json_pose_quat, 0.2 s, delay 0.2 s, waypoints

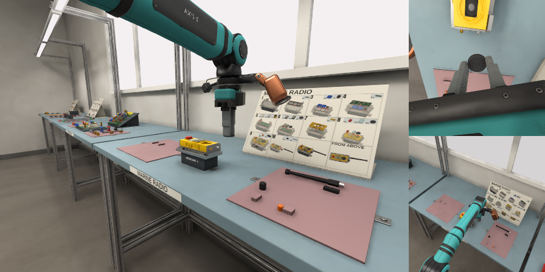R 696 123 126, 1 -1 -100, 92 40 0, 32. Camera 277 -254 216, 64 75 -18, 76 -65 -1
{"arm": {"position": [0.696, 0.123, 0.126], "rotation": [0.005, 0.548, 0.836, -0.002], "gripper": 0.032}}

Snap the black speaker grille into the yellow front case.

{"arm": {"position": [0.673, 0.201, 0.121], "rotation": [0.002, 0.682, 0.731, 0.000], "gripper": 0.021}}
